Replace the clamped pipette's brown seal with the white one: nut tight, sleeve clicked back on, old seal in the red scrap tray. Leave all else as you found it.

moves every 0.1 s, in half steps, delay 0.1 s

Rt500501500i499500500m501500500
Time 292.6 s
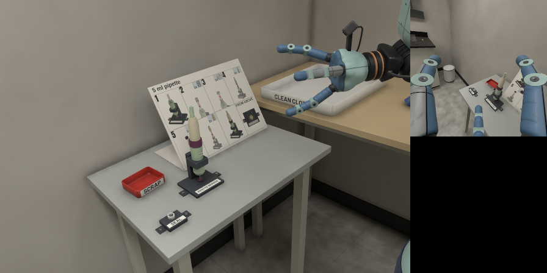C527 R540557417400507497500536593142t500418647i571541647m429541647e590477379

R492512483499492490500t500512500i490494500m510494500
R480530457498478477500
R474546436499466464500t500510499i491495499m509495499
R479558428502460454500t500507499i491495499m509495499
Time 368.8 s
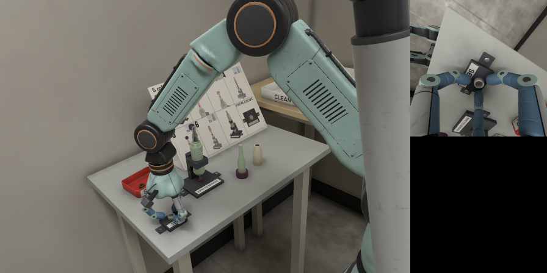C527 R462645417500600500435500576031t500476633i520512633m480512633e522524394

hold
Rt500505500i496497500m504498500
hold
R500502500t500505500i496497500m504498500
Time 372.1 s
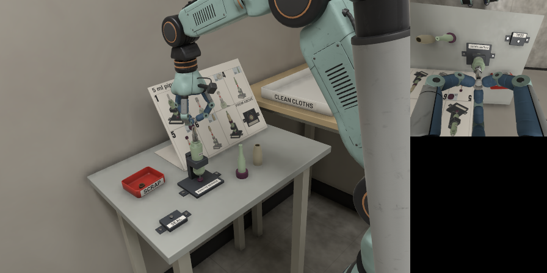C527 R481596457500600500404500473015t500484632i514507632m487507632e541514397

R500510500
hold
hold
hold
hold
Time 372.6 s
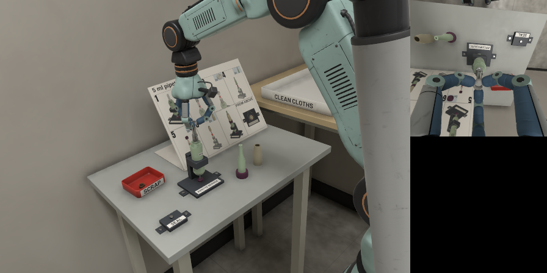C527 R481598457500600500404500473015t500484632i514507632m487507632e541514397

hold
R498504499
R497510498
R498512499
R500510500
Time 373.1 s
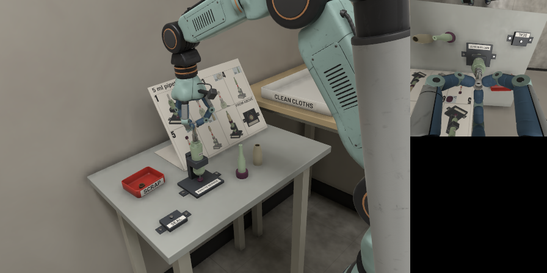C527 R481599457500600500404500473015t500484632i514507632m487507632e540515398

R500508500
R500508500
hold
R500506500
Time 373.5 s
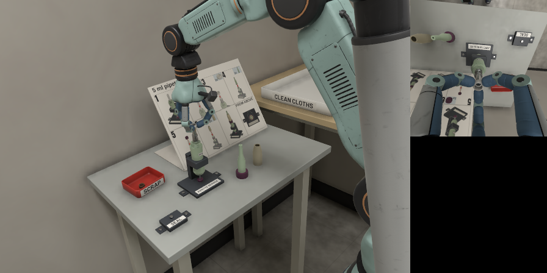C527 R481601457500600501404500473015t500484632i514507632m487507631e540515398

hold
hold
Rt500501499i498499499m502499499
Rt500501500i499500500m500500501
Rt500498500i502501500m498501500
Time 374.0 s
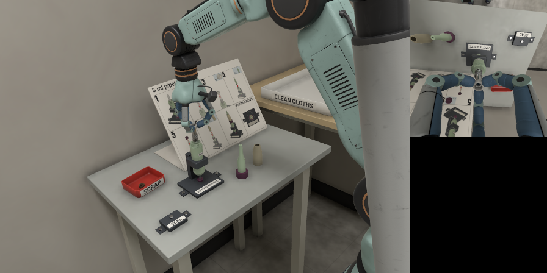C527 R481601457500600501404500473015t500484632i514507632m487507631e540515398

Rt500497500i502501500
Rt500498500
hold
R501496498i501501500m499501500
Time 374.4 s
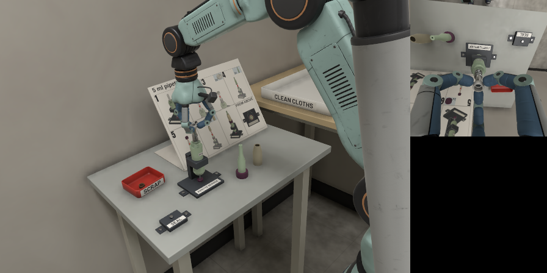C527 R481601457500600500404500473019t500481632i516508632m485508631e540515398

R500490500m499501501
R500486500i501501501m499501501
R500484500
R500488500t500499501i500501501m499501501
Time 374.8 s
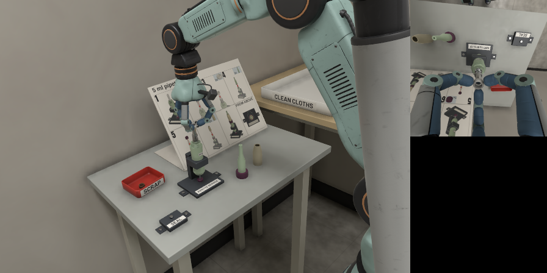C527 R481599457500600500404500473021t500481632i517509632m484509632e540515398

hold
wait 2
Rt500502499i498499499m502498499
Rt500507496i491495494m509495494
Rt500503498i497498498m503498498
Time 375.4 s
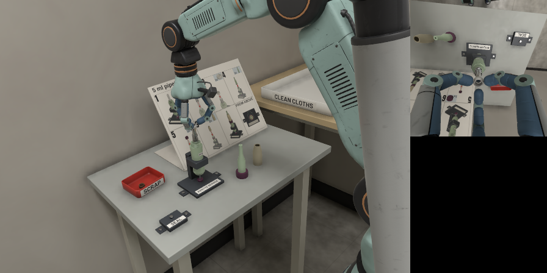C527 R481598457500600500404500473020t500482632i516509632m485509632e541514397

Rt500507496i491495494m509495494
Rt500499501i500500501m500500501
Rt500505498i493496497m507496497
Rt500499502i501501503m499501503
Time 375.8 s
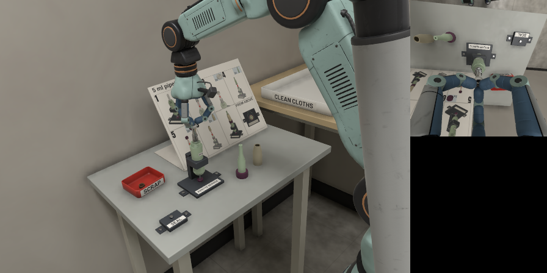C527 R481598457500600500404500473007t500487630i509505628m491505628e541514397

Rt500505498i494497497m506497497
R500502500t500498503i505503504m495503504
R500508500
R500514500
R500516500t500497502
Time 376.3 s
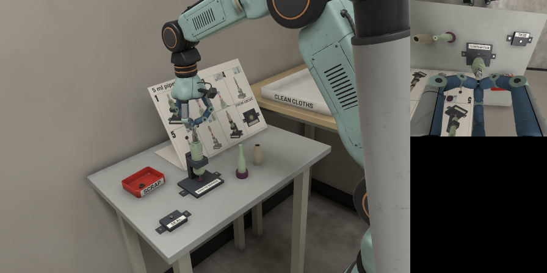C527 R481598457500600500404500473007t500488631i510506631m490505630e541514397

R500520500m497502502
R500524500t500497503i503502503m497502503
R500526500t500496504m496502504
R500528500i504502504
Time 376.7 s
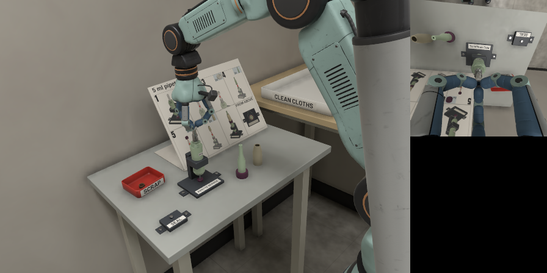C527 R481600457500600501404500473008t500488630i511506630m490506630e540515398

R499528502m496503505
R499528502t500495505i505503505m495503505
R500528500
Rt500495505i504503505m495503505
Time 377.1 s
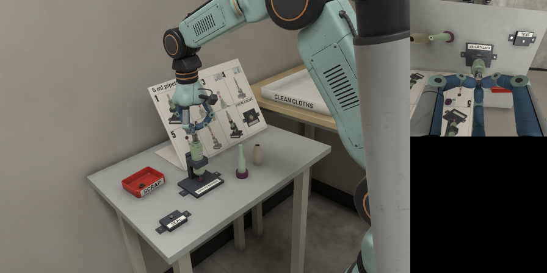C527 R481603457500600501404500473010t500487631i512506631m489506631e540515398

Ri504503505
Rt500495505m495503505
hold
R500520500t500497502i502501502m502499502
R500524500t500498501i501501501m503498501
R500528500m504498501
R500530500t500504499i494497497m506497497
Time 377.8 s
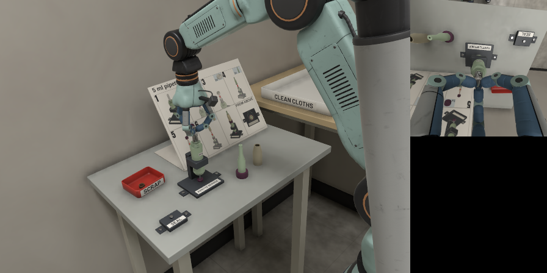C527 R481604457499600501404500473010t500486631i512506631m490506631e540515398

Rt500510495i487493491m512493491
R501528498t500514492i481490486m517490486
Rt500513493i482490487
hold
hold
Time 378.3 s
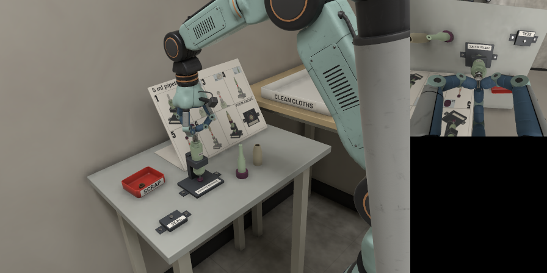C527 R481604457499600501404500473008t500488629i511506629m491505629e539515399

R501520498
R501514498
R501508498
R501502498
hold
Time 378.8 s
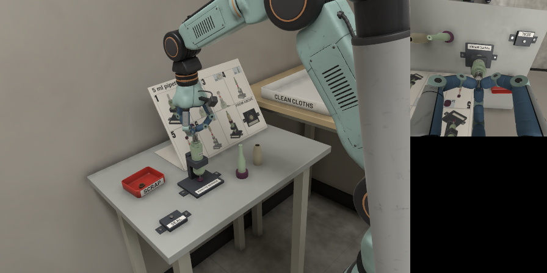C527 R481604457500600501404500473007t500488630i511506630m491505630e540515398

hold
Rt500510493i485491488m514492489
Rt500504501i490495497m510494496
Rt500484514i511507515m487507515
Rt500453520i543525520m461522521
R500510500t500440516i552530516m443533515
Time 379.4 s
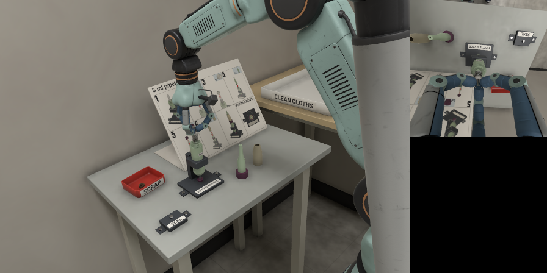C527 R481602457499600501404500473011t500483638i511506636m490506636e540515398

Rt500452504i544525506m447530512
Rt500474496i525514496m458524499
Rt500486496i515509495m482511494
Rm490506497
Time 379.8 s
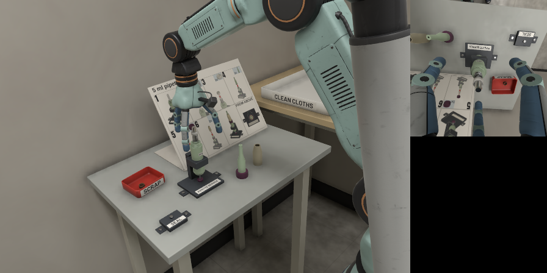C527 R480605457500600500404500473133t500423648i564537649m436537649e539515399

Rt500496499i505503498m495503498
Rt500498500
R500498500t500503500i497498500m503498500
R500484500t500514500i489494500m510494500
